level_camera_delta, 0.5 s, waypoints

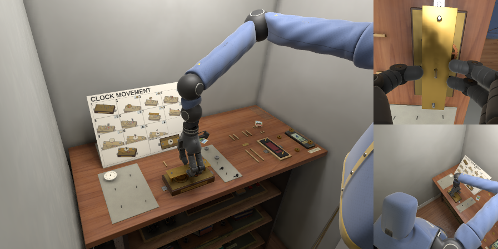R 34 695 785, 0 100 0, 45 0 -89, 39, tips 0 -32 160, 15 30 161, -15 30 160. Base. Camera 1630, 2 53 85, 100 -4 0

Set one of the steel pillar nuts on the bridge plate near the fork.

R500500500500500500508t500496499i500504499m500504500 B500500500
